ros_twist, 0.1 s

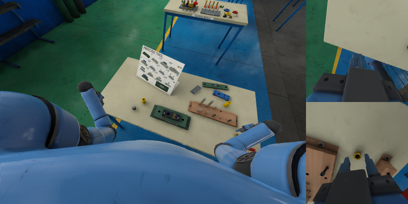R 343 -611 45, 0 0 -100, -95 -32 0, 46. L 395 479 101, 0 0 -100, -2 -100 0, 5. Base. Camera 94 10 831, 46 8 -88, 16 -99 0

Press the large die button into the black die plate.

right_twist: {linear: {x: 0.000, y: 0.000, z: 0.000}, angular: {x: 0.00, y: 0.00, z: 0.00}}
right_gripper: {position: 0.046}
left_twist: {linear: {x: 0.000, y: 0.000, z: 0.000}, angular: {x: 0.00, y: 0.00, z: 0.00}}
left_gripper: {position: 0.008}
cmd_vel: {linear: {x: 0.000, y: 0.000}, angular: {z: 0.00}}
